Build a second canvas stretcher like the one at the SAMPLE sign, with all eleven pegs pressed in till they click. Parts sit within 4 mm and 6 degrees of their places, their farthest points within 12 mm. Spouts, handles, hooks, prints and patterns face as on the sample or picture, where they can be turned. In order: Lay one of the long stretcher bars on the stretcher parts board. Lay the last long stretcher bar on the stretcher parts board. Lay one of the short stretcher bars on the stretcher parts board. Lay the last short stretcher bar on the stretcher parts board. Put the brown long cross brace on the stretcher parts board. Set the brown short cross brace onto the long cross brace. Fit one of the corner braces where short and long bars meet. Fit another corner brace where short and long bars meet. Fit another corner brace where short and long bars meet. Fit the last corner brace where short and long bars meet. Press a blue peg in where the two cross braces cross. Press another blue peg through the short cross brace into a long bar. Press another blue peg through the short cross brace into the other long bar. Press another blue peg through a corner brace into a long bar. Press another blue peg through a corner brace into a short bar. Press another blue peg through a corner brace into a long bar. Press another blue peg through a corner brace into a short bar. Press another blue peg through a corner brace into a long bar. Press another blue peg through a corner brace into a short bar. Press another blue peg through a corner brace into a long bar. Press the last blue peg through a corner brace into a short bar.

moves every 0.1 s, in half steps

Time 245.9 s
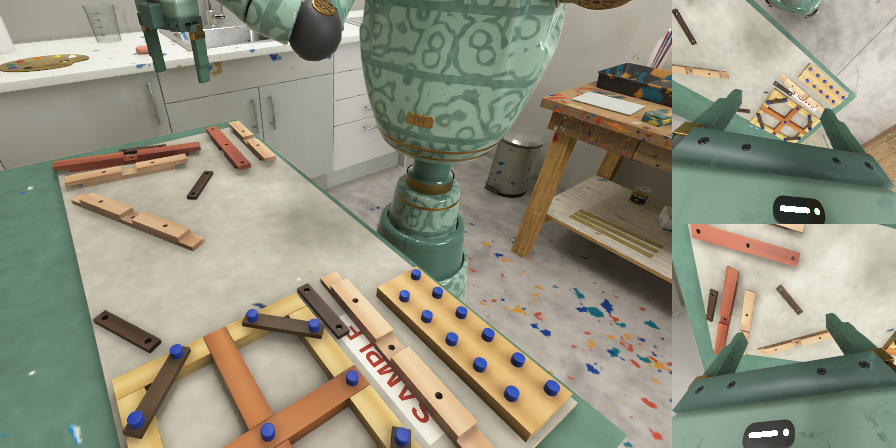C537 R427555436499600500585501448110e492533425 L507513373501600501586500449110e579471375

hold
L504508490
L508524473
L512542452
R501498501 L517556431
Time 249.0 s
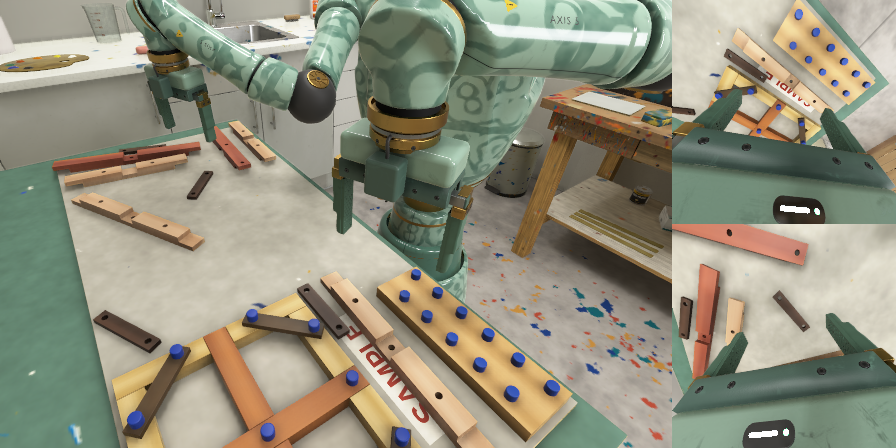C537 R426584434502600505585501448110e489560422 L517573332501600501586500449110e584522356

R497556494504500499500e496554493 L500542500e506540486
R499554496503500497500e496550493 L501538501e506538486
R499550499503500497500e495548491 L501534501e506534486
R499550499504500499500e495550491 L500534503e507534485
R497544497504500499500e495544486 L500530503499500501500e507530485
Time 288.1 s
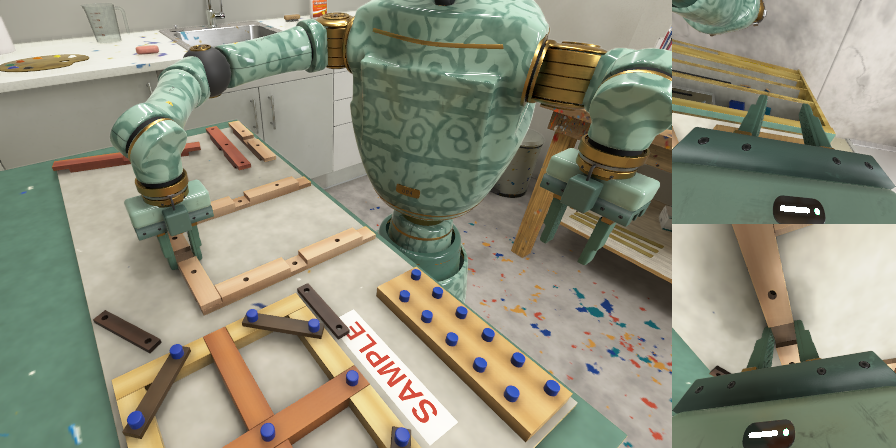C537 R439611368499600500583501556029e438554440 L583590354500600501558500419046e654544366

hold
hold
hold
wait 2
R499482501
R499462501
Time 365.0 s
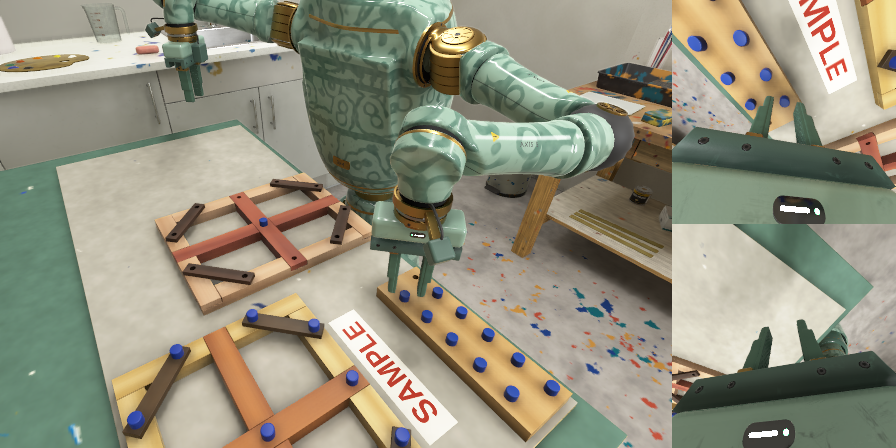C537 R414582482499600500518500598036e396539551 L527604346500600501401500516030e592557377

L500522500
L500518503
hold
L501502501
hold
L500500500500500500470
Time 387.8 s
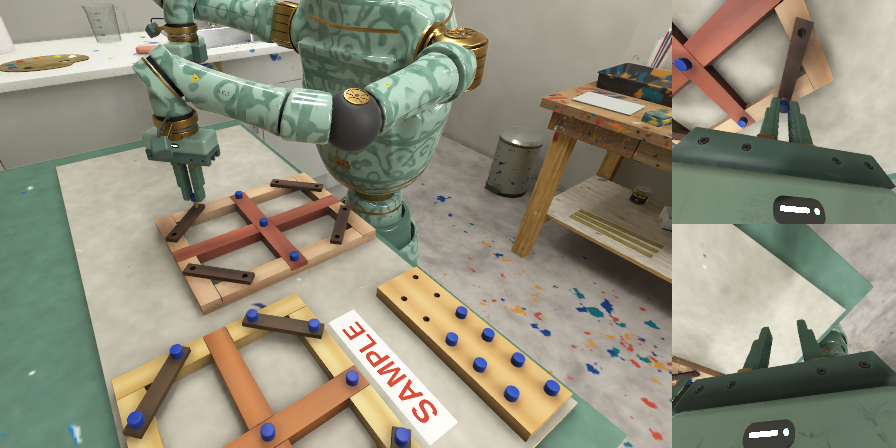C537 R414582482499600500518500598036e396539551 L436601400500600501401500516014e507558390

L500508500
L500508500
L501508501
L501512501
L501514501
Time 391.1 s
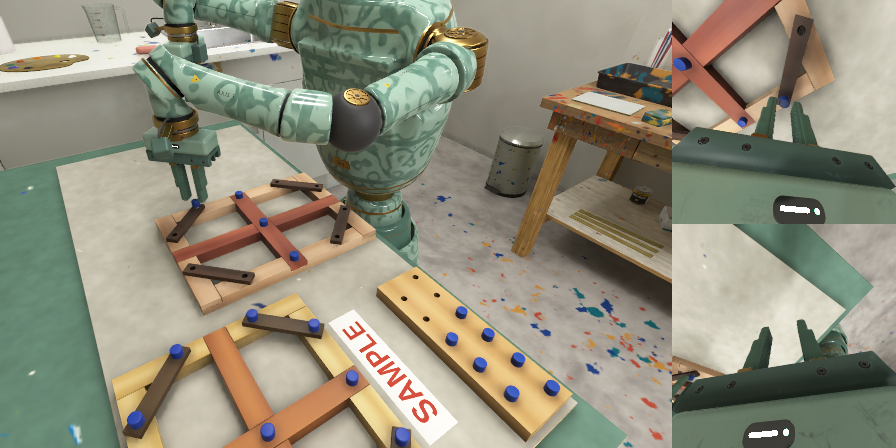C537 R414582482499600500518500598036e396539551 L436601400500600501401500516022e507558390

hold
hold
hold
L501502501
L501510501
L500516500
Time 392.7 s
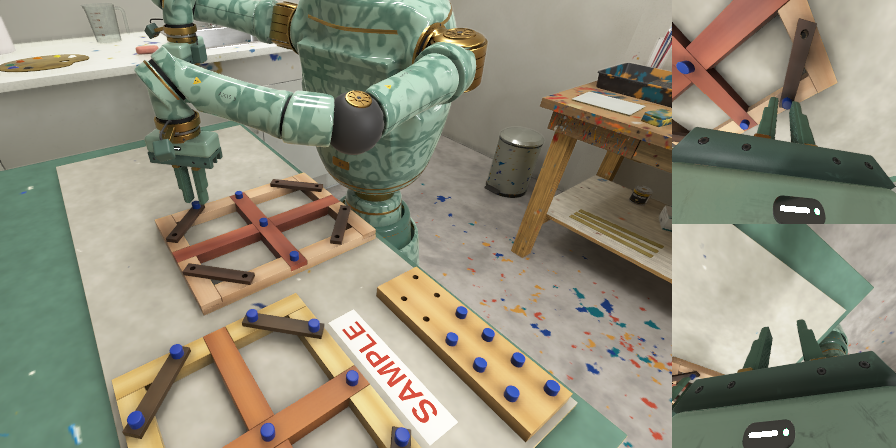C537 R414582482499600500517500598036e396539551 L439601398501600501401500516029e510558387

L586480456
L592494451
L593500450
L596500450
L596498450
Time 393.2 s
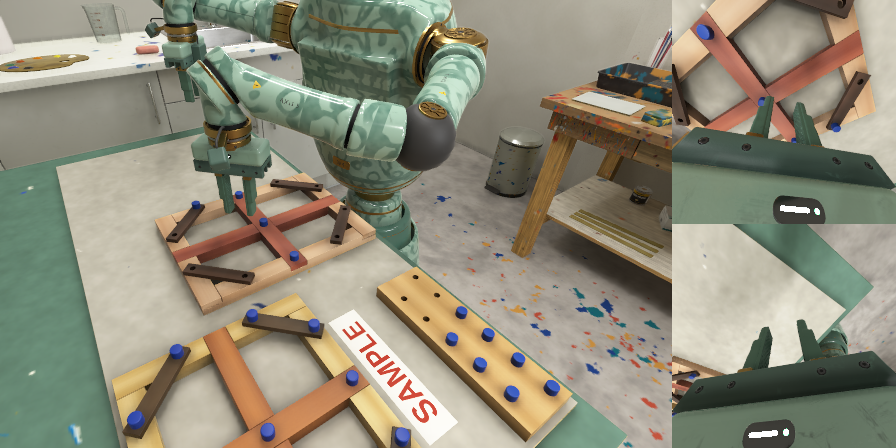C537 R414582482499600500518500598036e396539551 L463599385500600501401500516029e534557374

L596500450e591508476
L594500451e592510483
L593500450
L594498448
L596500450
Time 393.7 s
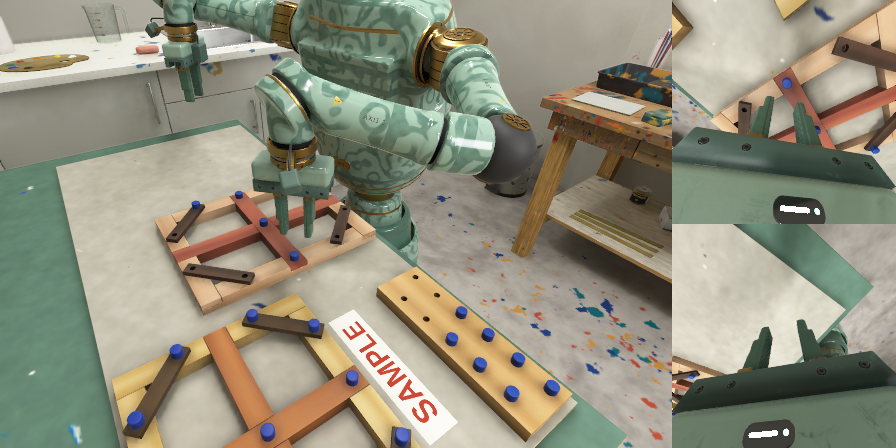C537 R414582482499600500518500598036e396539551 L488599371500600501401500516029e560559370

L594500451
L592500451
L593498450
L593500450
L593500450
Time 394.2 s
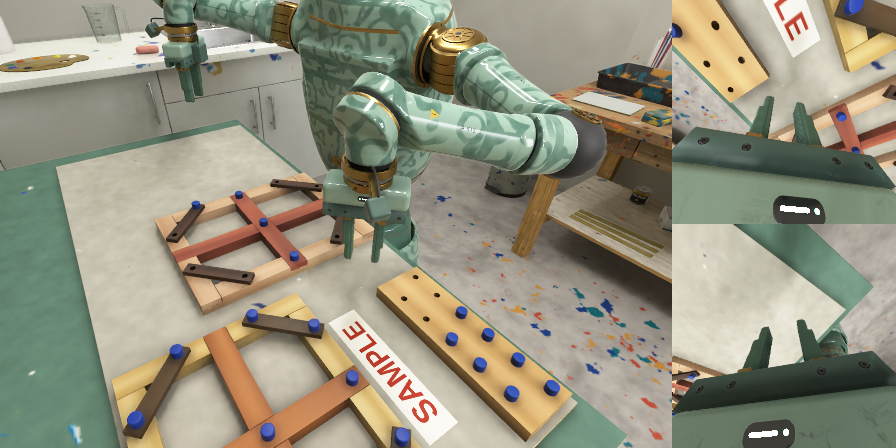C537 R414582482499600500518500598036e396539551 L514599357500600501401499516029e583558374

L593498450
L593500450499500499500
L590502452
L580508456
L567516463
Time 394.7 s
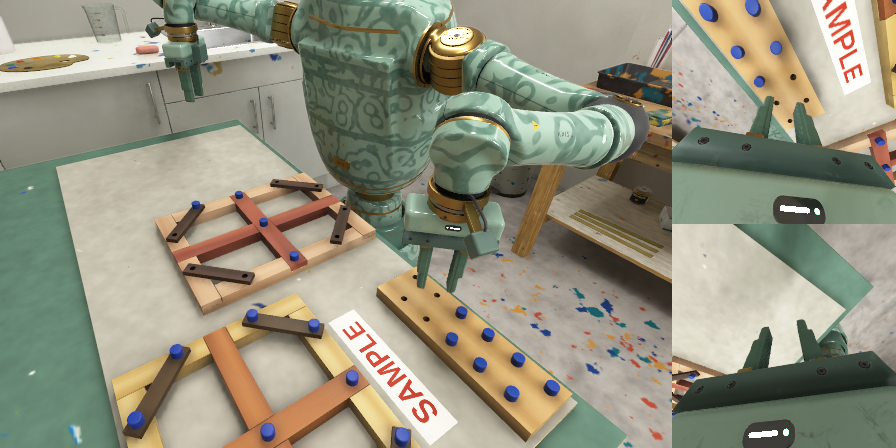C537 R414582482499600500518500598036e396539551 L538600343500600501401500516029e599555381

L547518474
L530514485
L516508493
L506502497
hold
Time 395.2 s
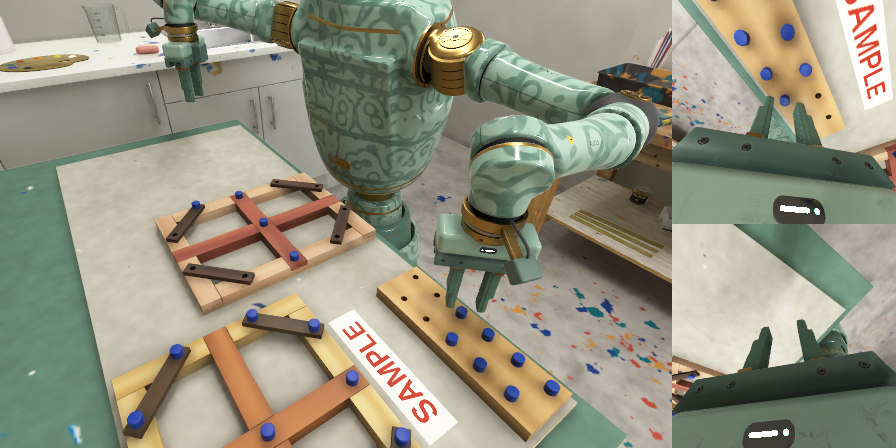C537 R414582482499600500518500598036e396539551 L546603339500600501401500516029e603555383

hold
hold
hold
L499508501
L499518501
L500520500500498500500
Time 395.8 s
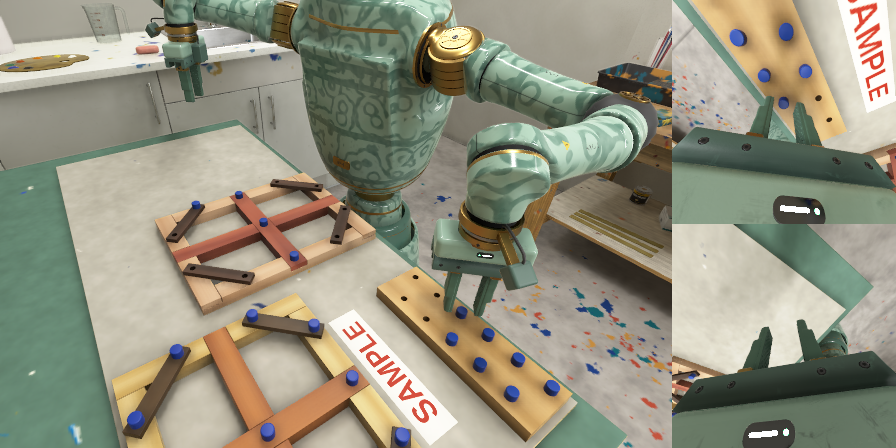C537 R414582482499600500518500598036e396539551 L545606339500600501401500516029e603555383

L501518501
hold
L500502500
L500500500
L500500500500500500471
hold
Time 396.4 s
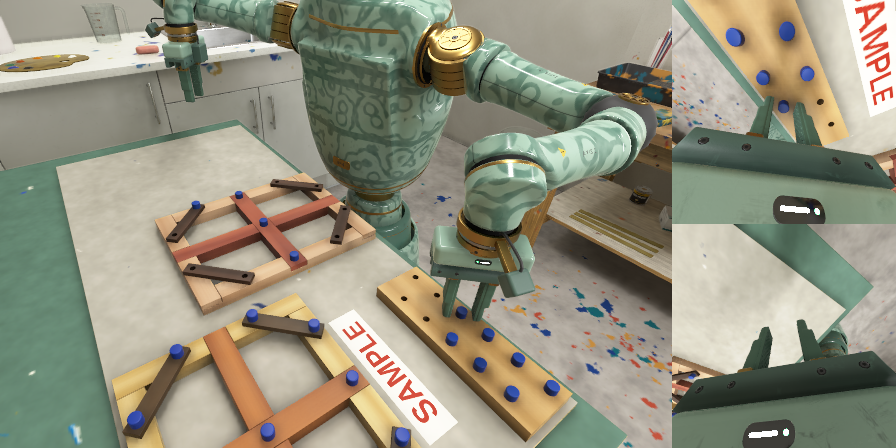C537 R414582482499600500518500598036e396539551 L545607339500600501401500515022e603556383

hold
hold
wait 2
L501480501
L500460503
L496444504
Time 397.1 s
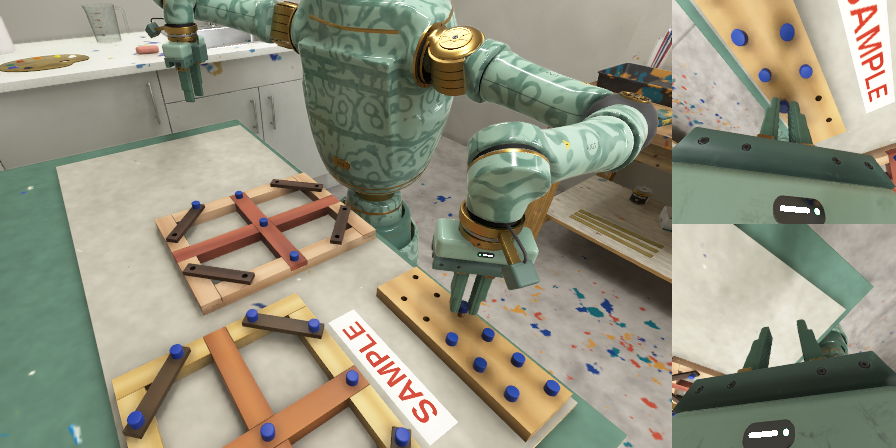C537 R414582482499600500518500598036e396539551 L545603339500600501401500515014e603555383

L483440508
L450460517
L417484529
L400496535
L399498536
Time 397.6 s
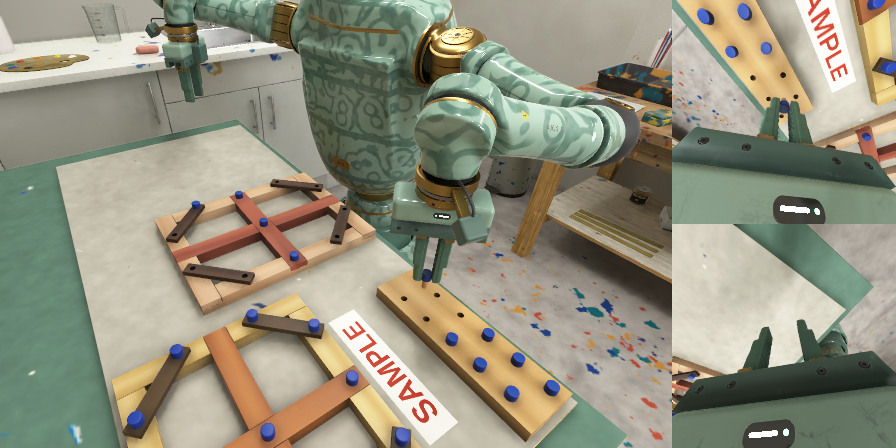C537 R414582482499600500518500598036e396539551 L529594344501600501401501515014e592556377

L399500536
L399500536
L399500536
L399500536
L399498536
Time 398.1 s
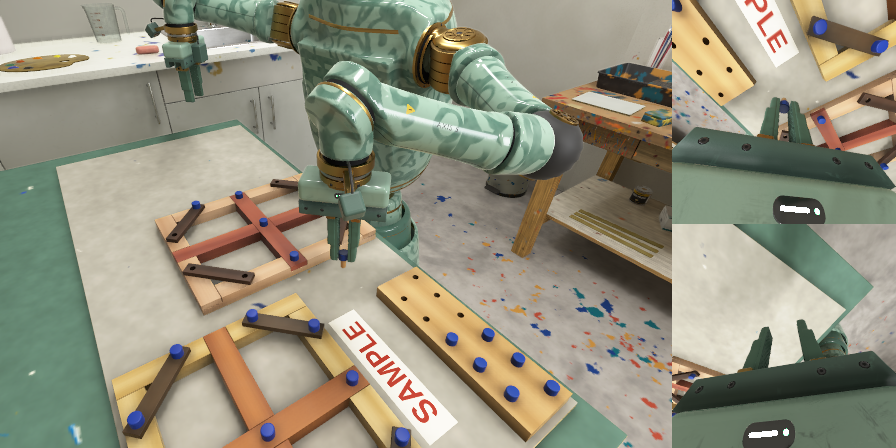C537 R414582482499600500518500598036e396539551 L501595354501600501401501515014e570557371

L399498536500500503500
L399498536
L399498536
L399498536
L399500536
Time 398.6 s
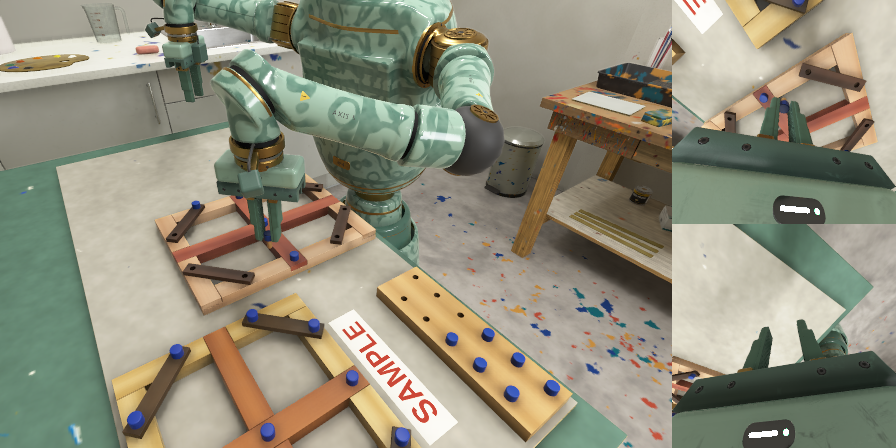C537 R414582482499600500518500598036e396539551 L473594364501600501401501515014e543556371

L397500535
L399498533
L400498535
L400500535
L409508532
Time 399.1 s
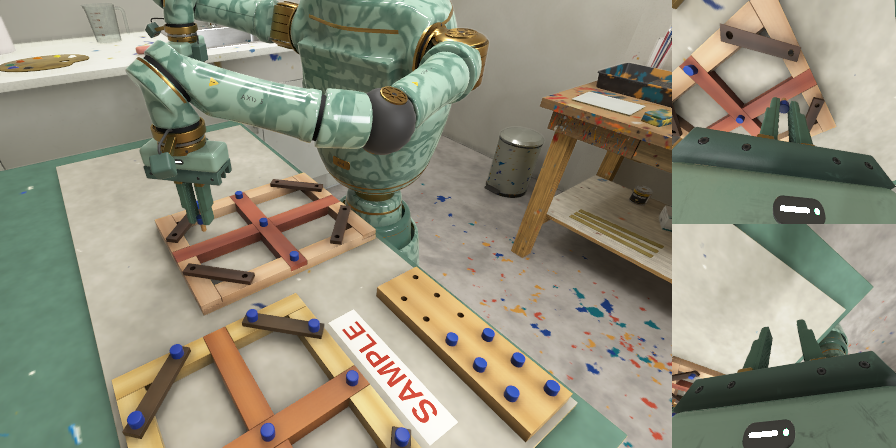C537 R414582482499600500518500598036e396539551 L445595374501600501401501515014e515554383

L426516527
L449518516500500503500
L469518508
L486512503
L496504501
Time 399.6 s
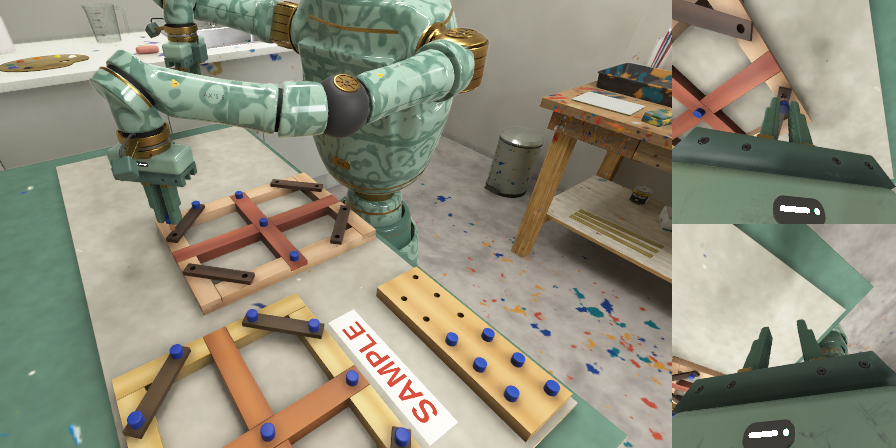C537 R414582482499600500517500598036e396539551 L432599379500600501401500515014e503554394

hold
hold
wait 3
L503502500
L503506500
L503508500
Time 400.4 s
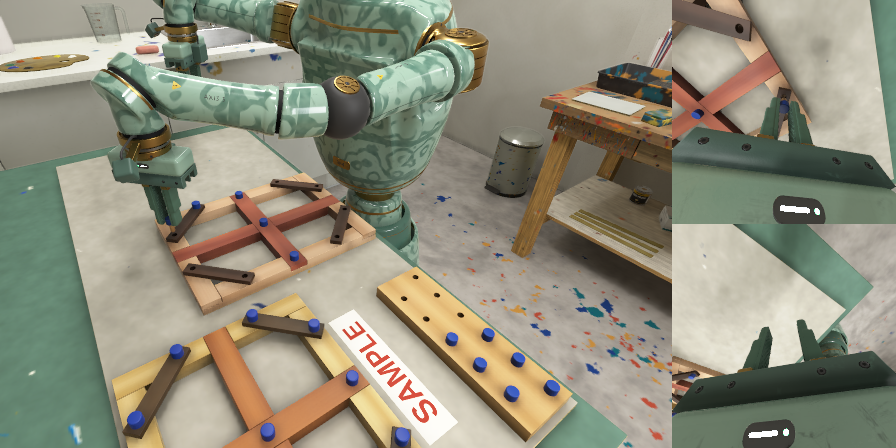C537 R414582482499600500518500598036e396539551 L432600379500600501401500515014e503554394

L503508500
L501508499
L500510500
L500510503
L500510500
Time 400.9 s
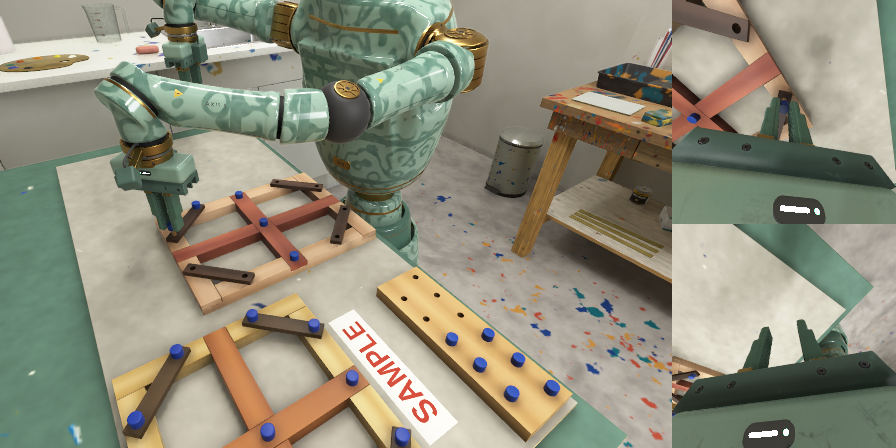C537 R414582482499600500518500598036e396539551 L432602379500600501401500515014e503556394

L500510500
L500512500
L501512501
L501512501
L501512499
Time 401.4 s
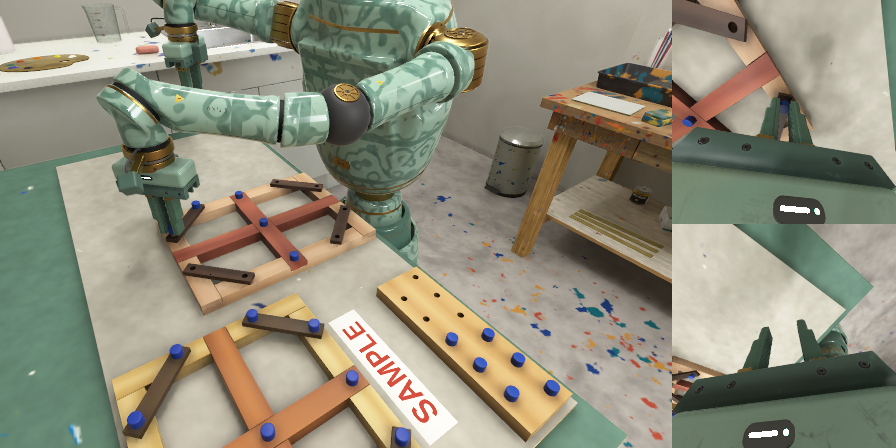C537 R414582482499600500518500598036e396539551 L432604379500600501401500515014e503557394

hold
hold
hold
L500500500
hold
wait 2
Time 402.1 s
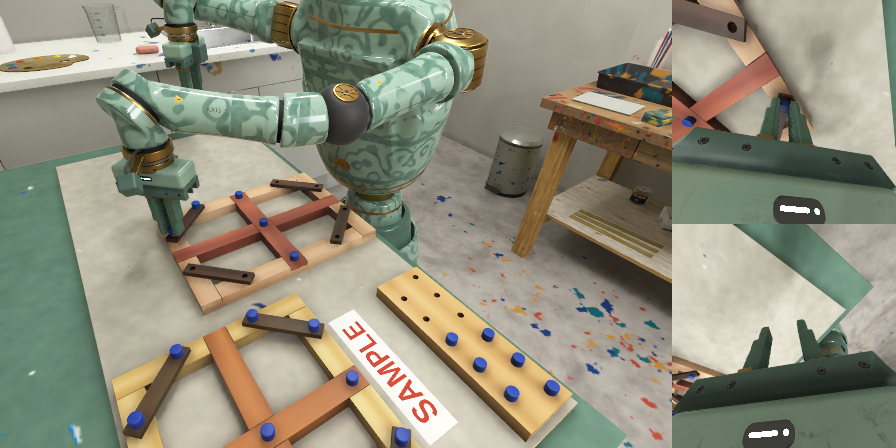C537 R414582482499600500518500598036e396539551 L432605379500600501401500515014e503557394

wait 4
L501498501500500500510
L501498501500500500508
hold
hold
L500498500
L500492500
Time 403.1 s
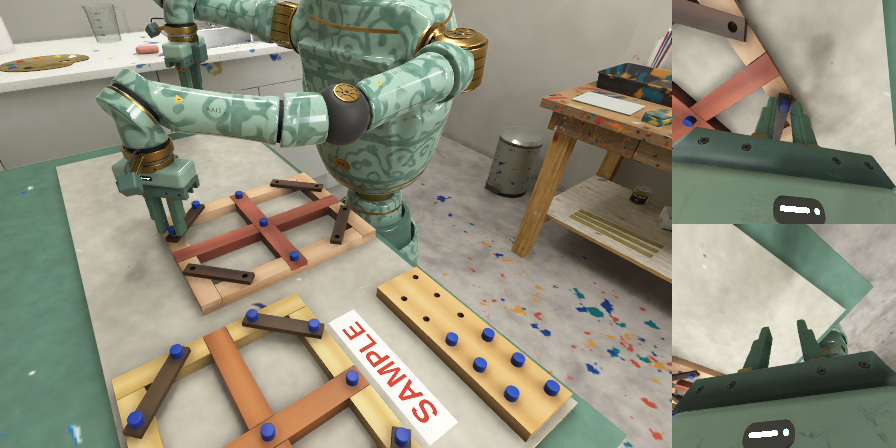C537 R414582482499600500518500598036e396539551 L432604379500600501401500515022e503557394

L501486501
L503482503
L503482500
hold
hold
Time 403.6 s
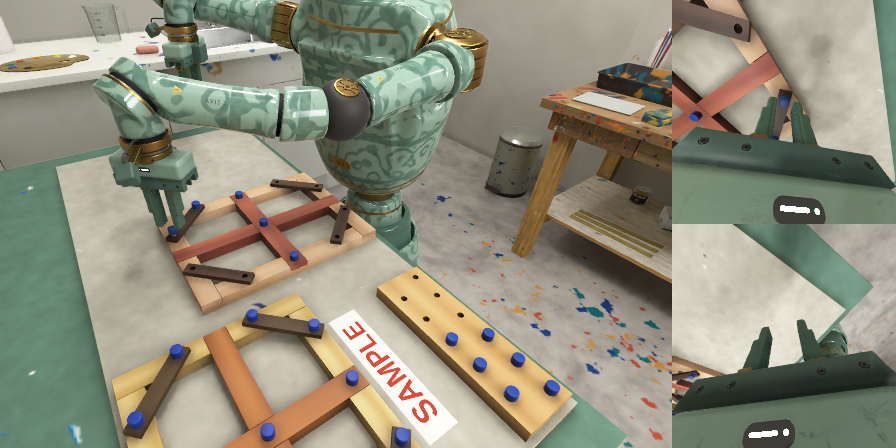C537 R414582482499600500518500598036e396539551 L432601379500600501401500515022e503555394

L501498501500500500479
L501498501
hold
L500504500
L500510500
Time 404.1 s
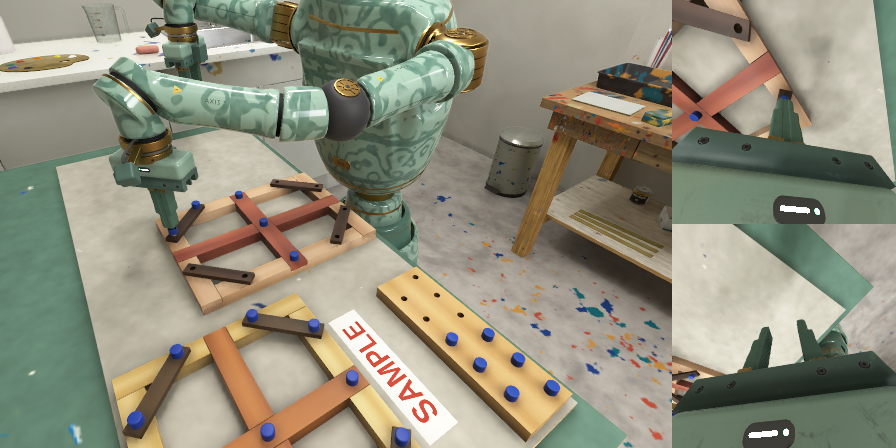C537 R414582482499600500518500598036e396539551 L432601379500600501401500515000e503555394

L501514501
L501514501
L501518501
L500524500
L501528499
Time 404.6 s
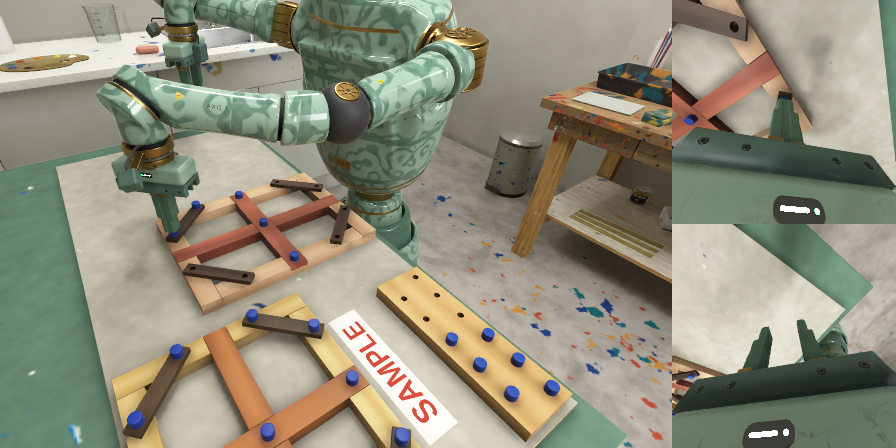C537 R414582482499600500518500598036e396539551 L432603379500600500401499515000e503557394

L503528500
L503532500
hold
hold
L503512500501500496500
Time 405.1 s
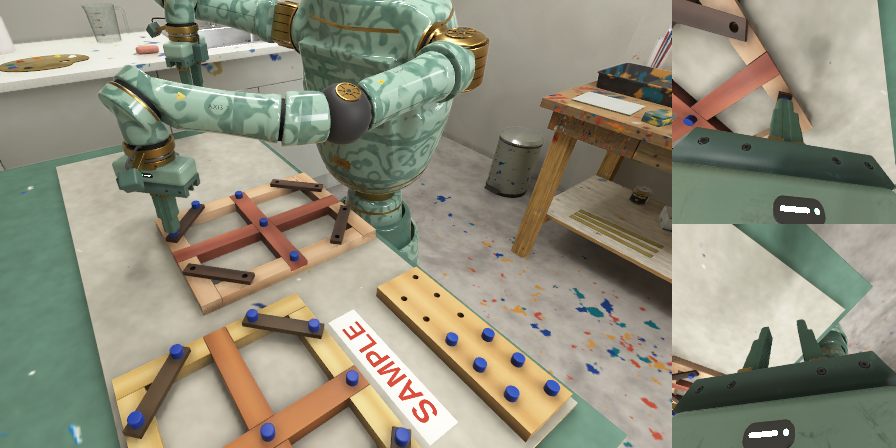C537 R414582483499600500518500598036e396539551 L432603379499600500401499515000e503557394

L507492499501500496529
L533476485
L563468473
L584478464
L590492458
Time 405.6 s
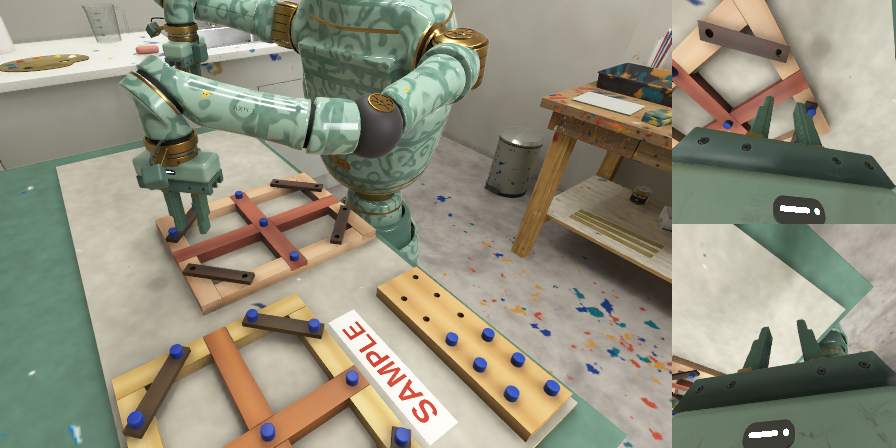C537 R414582482499600500517500598036e396539551 L446599372500600500401500515029e514557384

L593500458
L594500459
L596498458
L593498458
L593500458
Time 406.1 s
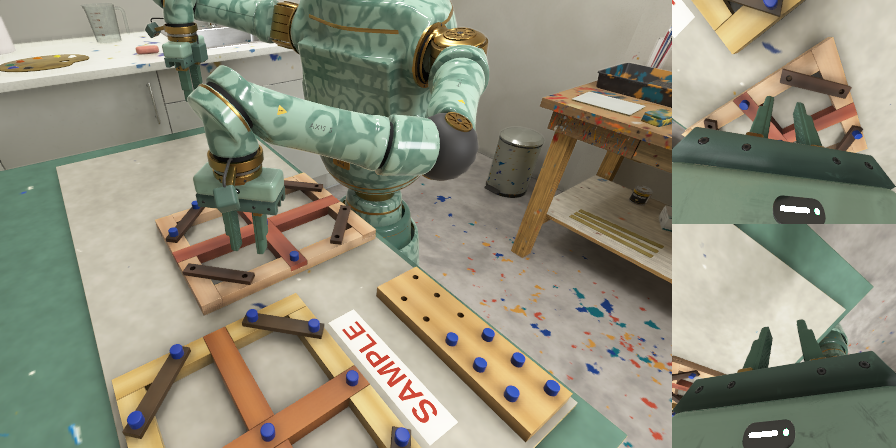C537 R414582482499600500518500598036e396539551 L471599361500600501401500515029e539560373

L593500458
L594500457
L591500457
L591500457
L591498459
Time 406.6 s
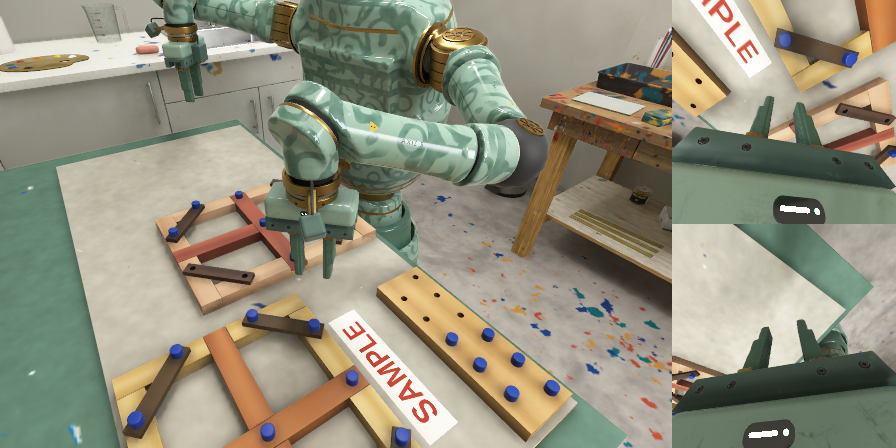C537 R414582482499600500518500598036e396539551 L496599348500600501401500515029e562560370

L591498459
L593500458
L593500458
L590500458
L590500458
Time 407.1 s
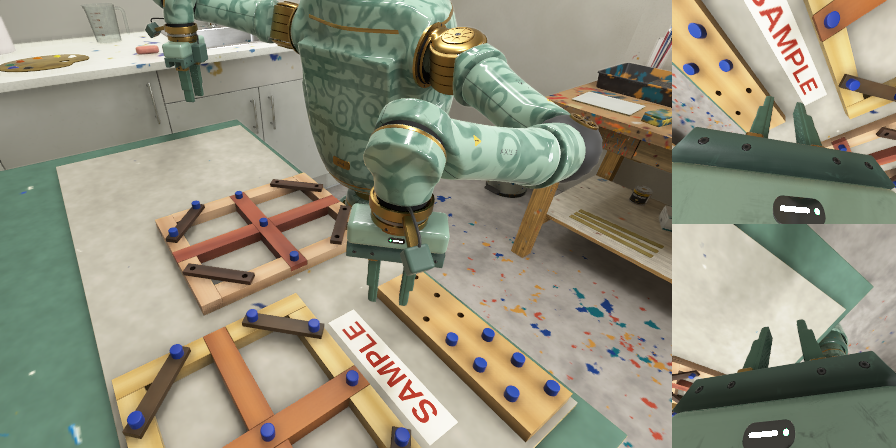C537 R414582482499600500518500598036e396539551 L521599336500600501401500515029e580560373

L586502459
L577510465
L564516472499500499500
L546514478
L529512486
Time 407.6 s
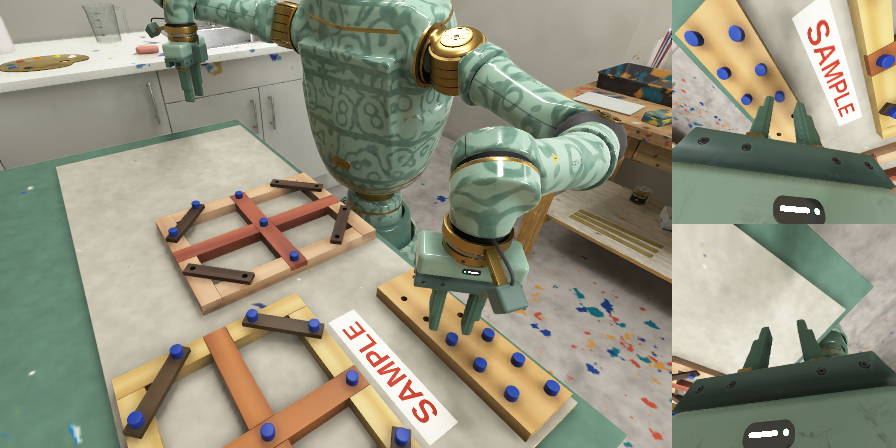C537 R414582482499600500518500598036e396539551 L539602328500600501401500515029e591559377

L514508495
L504502499
hold
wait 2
L501508501
L500518500
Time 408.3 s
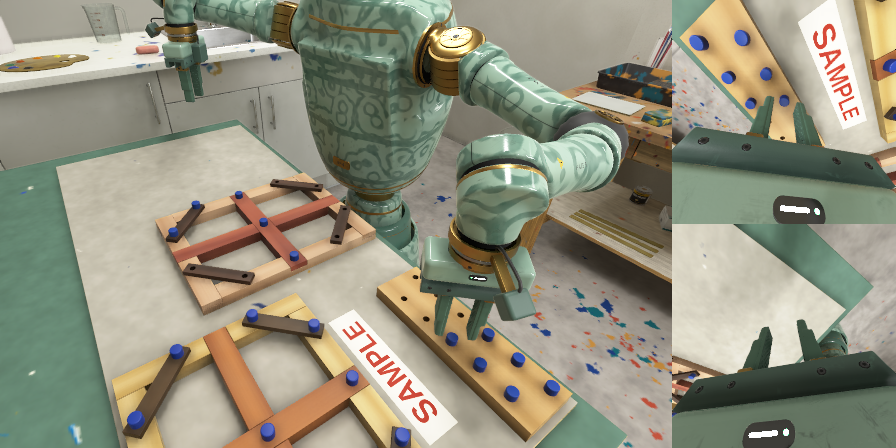C537 R414582482499600500518500598036e396539551 L540604328501600501401500515029e592560377

L499522501
L499518501
L501510501
hold
hold
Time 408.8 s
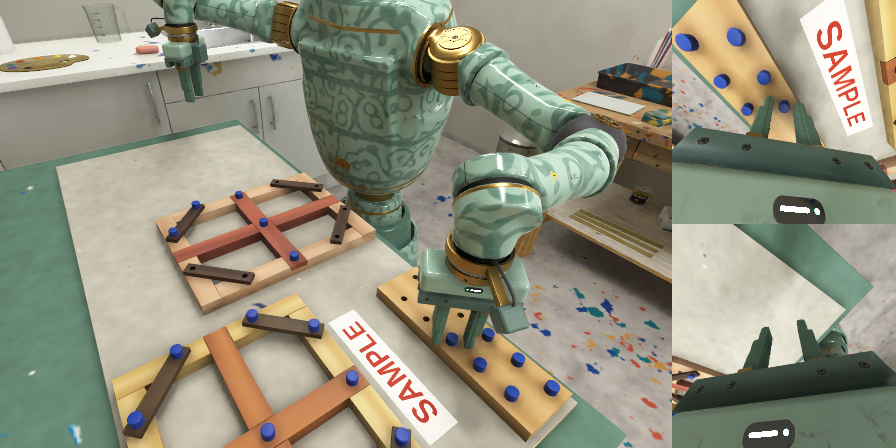C537 R414582482499600500518500598036e396539551 L540608328501600501401500515029e592561377

L500498500499500501471
hold
hold
hold
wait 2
L500482503
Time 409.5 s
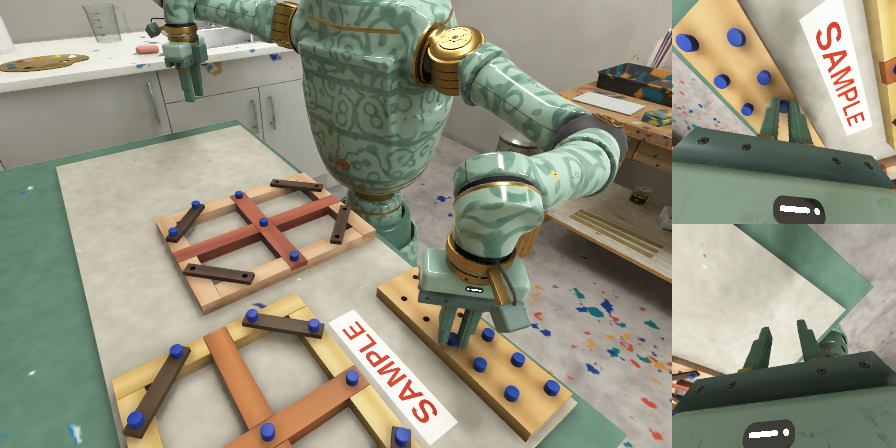C537 R414582482499600500518500598036e396539551 L540607328500600500401500515014e592561378

L500460503
L499444504
L491440514
L471458542
L450482570
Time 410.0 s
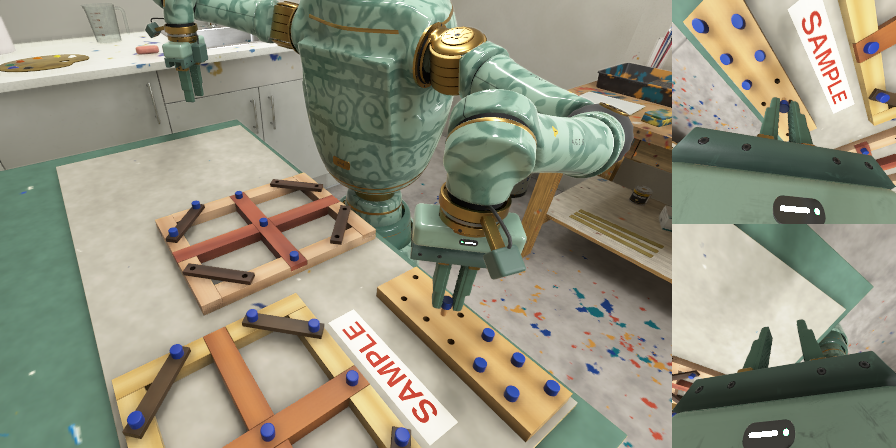C537 R414582482499600500518500598036e396539551 L535595334500600500401500515014e592557377

L440496585503500500500
L439500586
L437502588
L436502589
L436500589
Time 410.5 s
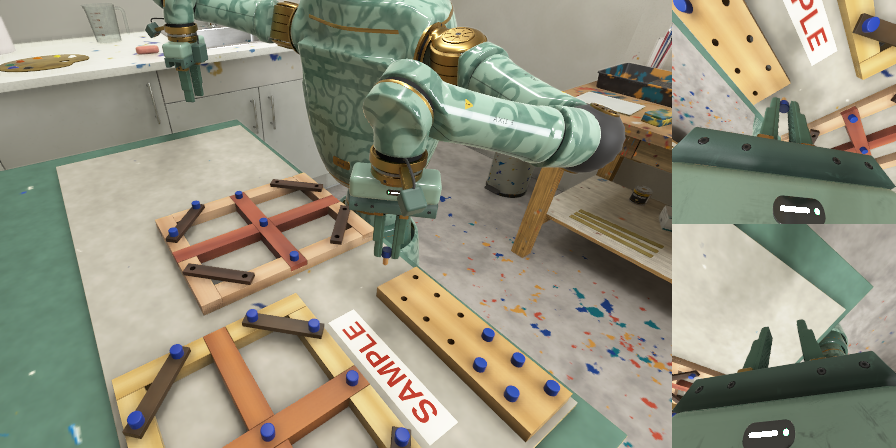C537 R414582482499600500518500598036e396539551 L518594358500600500401500515014e588557375

L436500589
L436500589
L437500588
L436500589
L437500588
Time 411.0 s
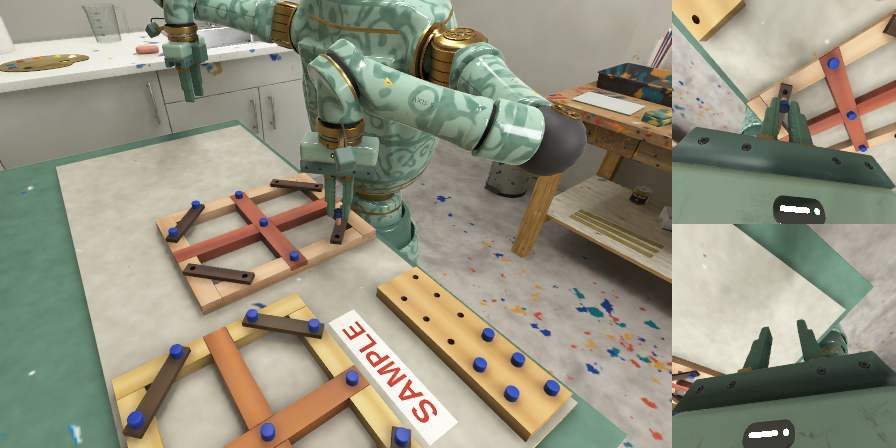C537 R414582482499600500518500598036e396539551 L501594382501600500401500515014e573556371

L439500586
L437500588
L436498589
L437498588
L437500588e405498514
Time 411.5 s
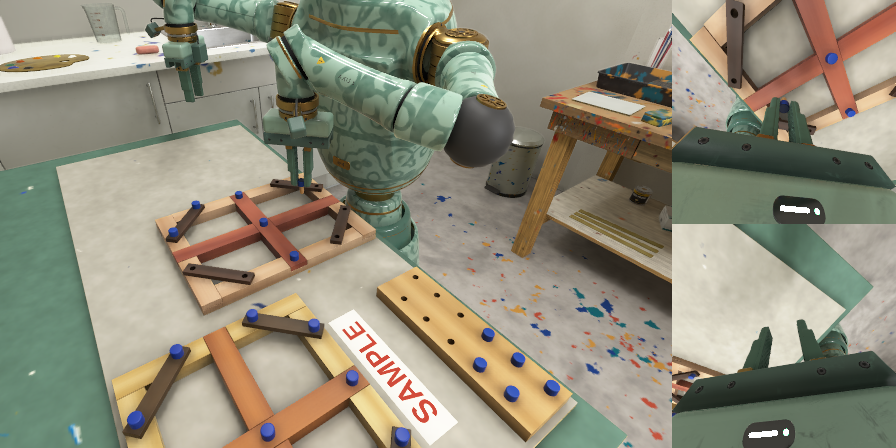C537 R414582482499600500518500598036e396539551 L483595406501600500401501515014e548553370

L439500584e406502521
L445506575
L453512564
L468516545
L481516526
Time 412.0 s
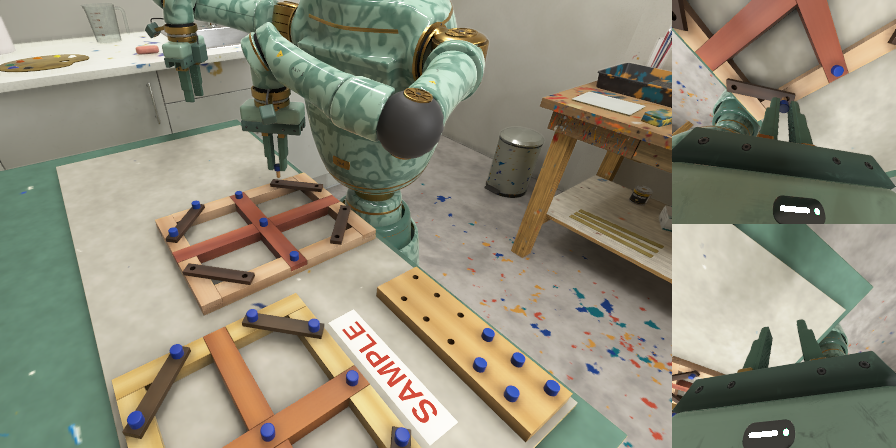C537 R414582482499600500518500598036e396539551 L471597423501600500401501515014e527553377

L491510514
L497504506501500501500
hold
hold
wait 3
L501500499
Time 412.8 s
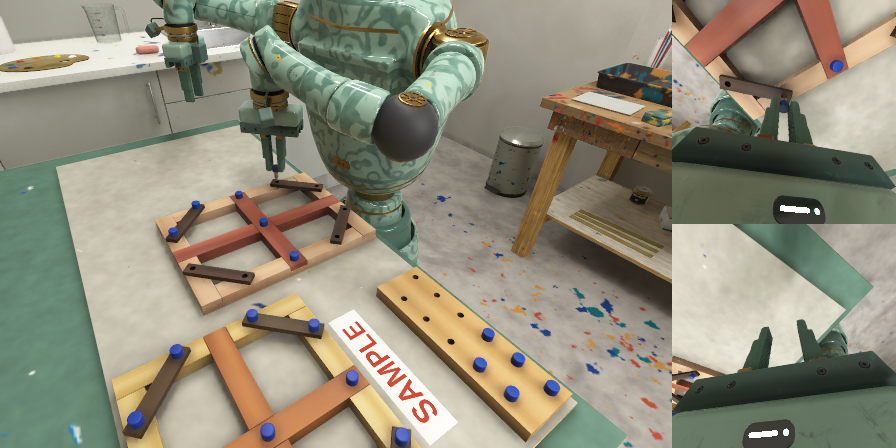C537 R414582482499600500518500598036e396539551 L470598424500600501401500515014e526555377

L501504499
L501508499
L501510499
L500508500
L501508501
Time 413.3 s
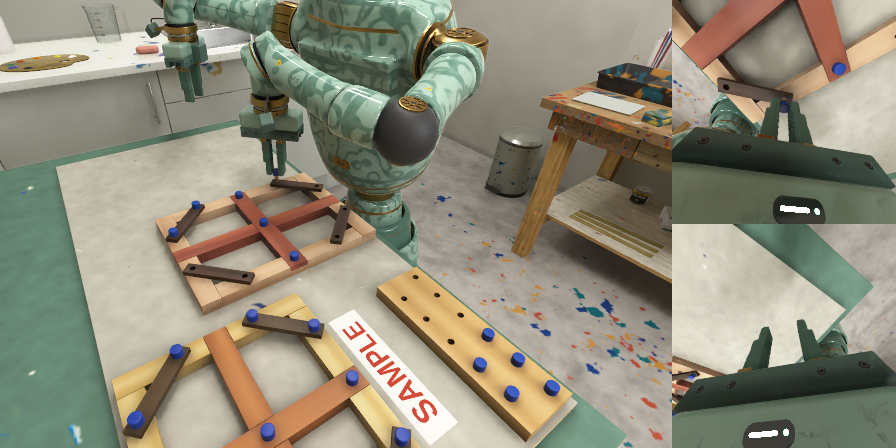C537 R414582482499600500518500598036e396539551 L470601424500600501401500515014e526556377

L501508501
L500510500
L500510500
L500510500
L501512499
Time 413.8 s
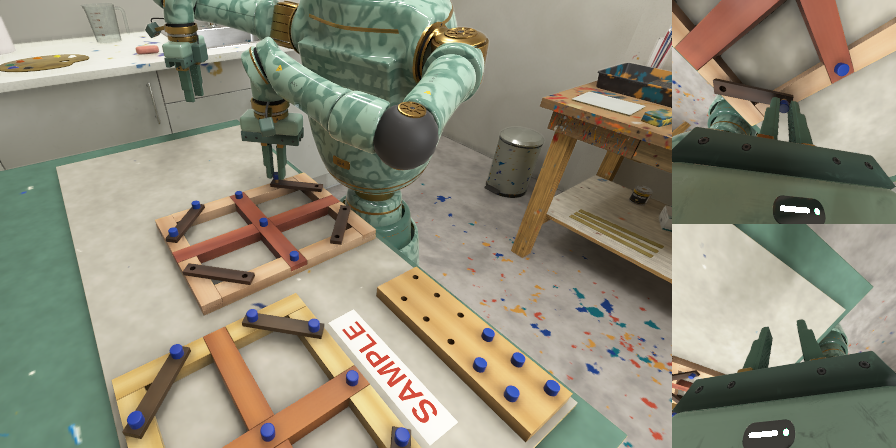C537 R414582482499600500518500598036e396539551 L470603424500600501401500515014e526558378

L501512499
L501510499
hold
hold
L500500500500500500500
hold
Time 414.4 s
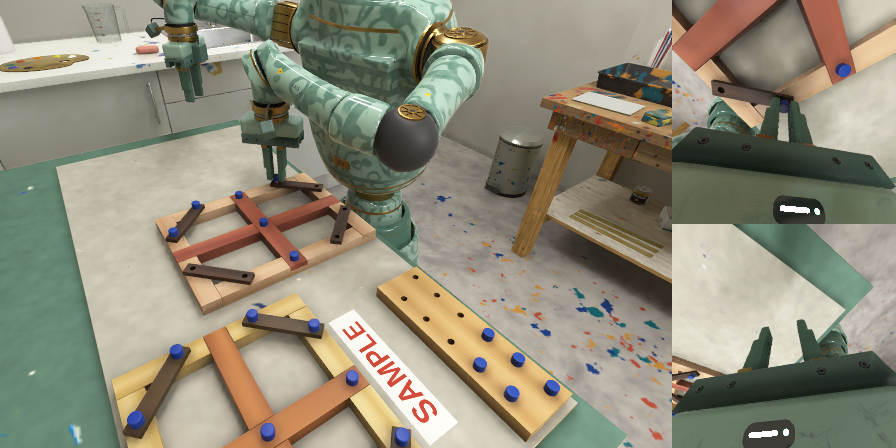C537 R414582482499600500518500598036e396539551 L470604424500600501401500515014e526559378

hold
hold
L500500500500500500510
L500500500500500500508
hold
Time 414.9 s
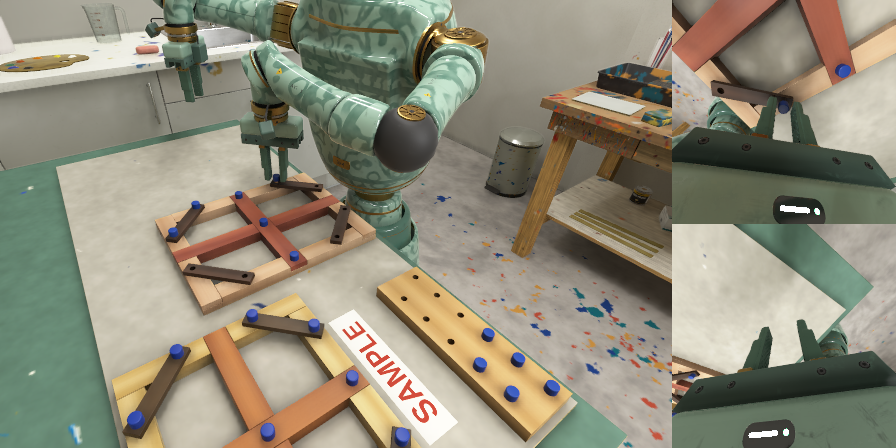C537 R414582482499600500518500598036e396539551 L470604424500600501401500515022e526559378

L501494501
L503486503
L501482501
L501482501499500499500
L501488501
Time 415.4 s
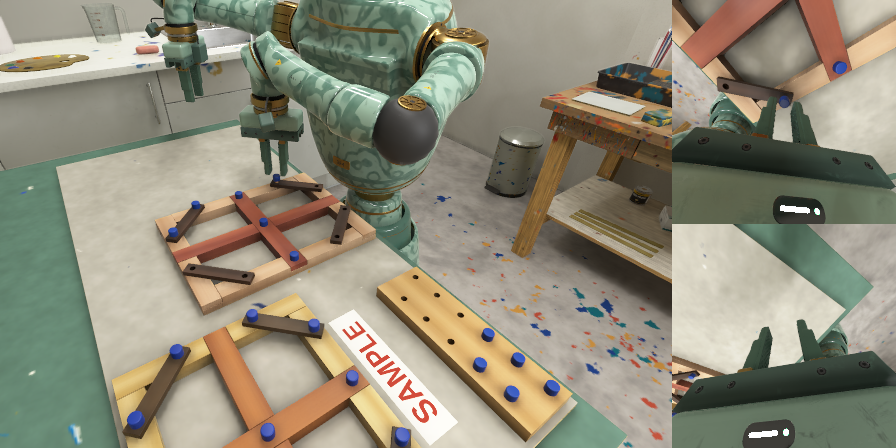C537 R414582482499600500518500598036e396539551 L470600424500600501401500515022e526556377

hold
hold
L500500500500500500479
hold
hold
hold
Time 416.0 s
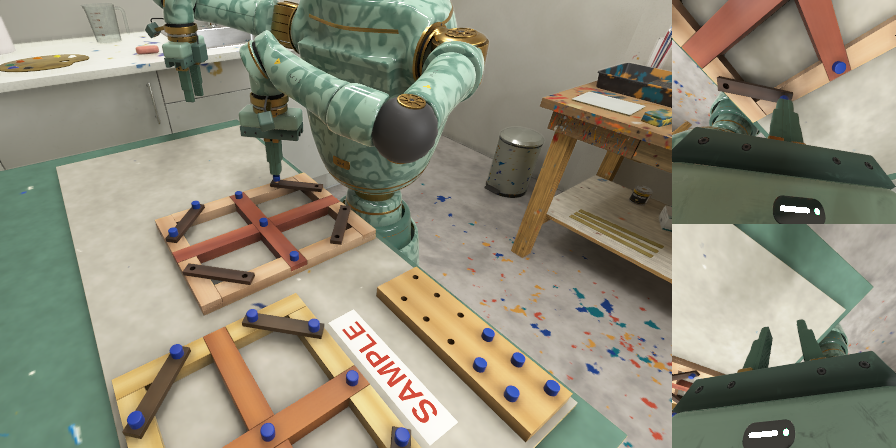C537 R414582482499600500518500598036e396539551 L470600424501600501401501515000e525556378

L503502500
L501508501
L500516500
L500518500
L503522500
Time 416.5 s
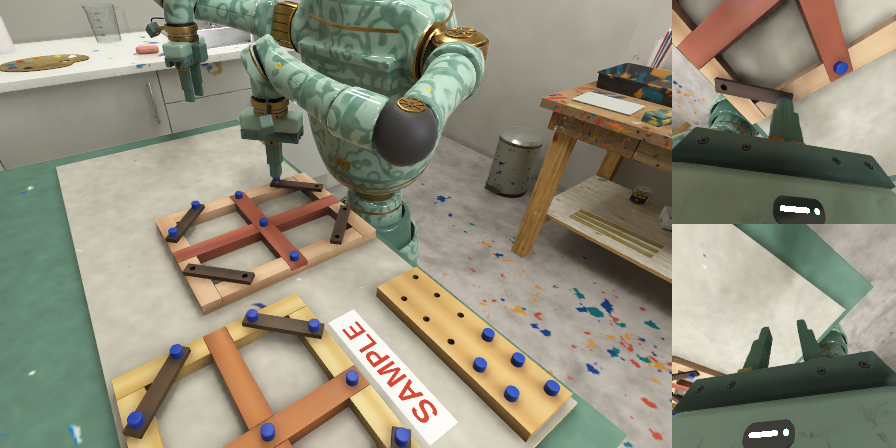C537 R414582482499600500518500598036e396539551 L470602424500600500401500515000e526557378

L501528499
L501526499
L501526499
hold
hold
hold
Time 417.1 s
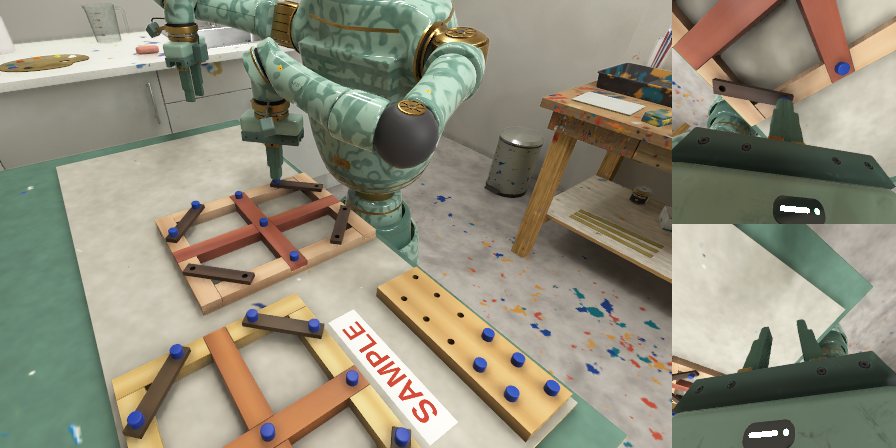C537 R414582483499600500518500598036e396539551 L470603424500600500401500515000e526558378

L501504499
L507484493501500499529
L529472469
L553472446e568490473
L565484429
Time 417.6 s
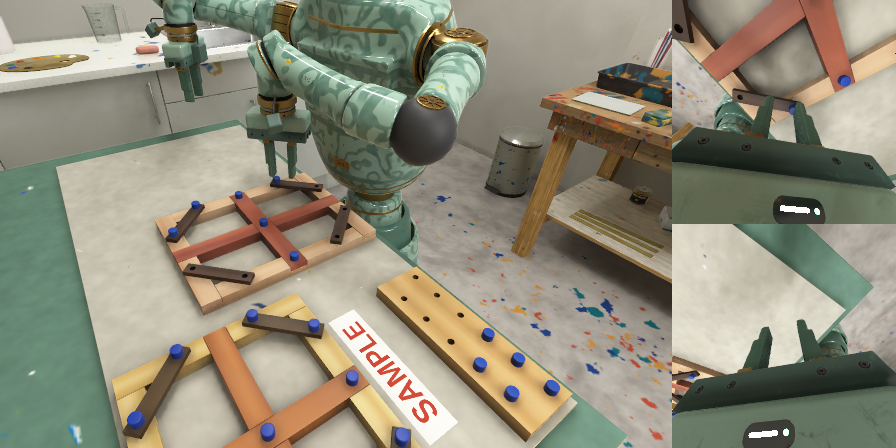C537 R414582482499600500517500598036e396539551 L476599418500600501401500515029e534555374

L568496421
L569498422
L571498424499500499500
L569500422
L570500419
